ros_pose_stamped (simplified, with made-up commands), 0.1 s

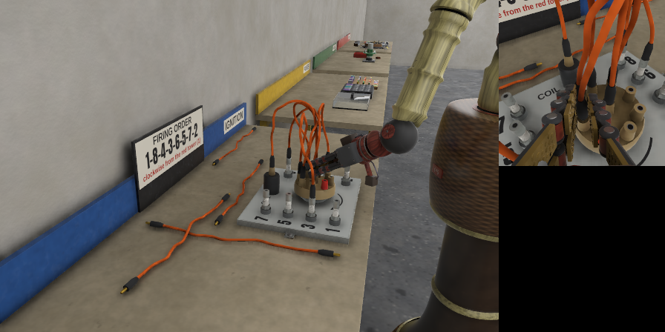R 576 54 135, 55 -63 -54, -76 -65 -1, 13. Base. Camera 787 1130 572, -2 -93 -37, -100 2 1
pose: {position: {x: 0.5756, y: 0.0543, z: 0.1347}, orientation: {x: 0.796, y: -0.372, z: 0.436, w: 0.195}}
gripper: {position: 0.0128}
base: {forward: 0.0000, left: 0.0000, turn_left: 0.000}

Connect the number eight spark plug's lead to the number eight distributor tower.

pose: {position: {x: 0.5752, y: 0.0536, z: 0.1308}, orientation: {x: 0.797, y: -0.371, z: 0.435, w: 0.195}}
gripper: {position: 0.0000}
base: {forward: 0.0002, left: 0.0000, turn_left: 0.000}
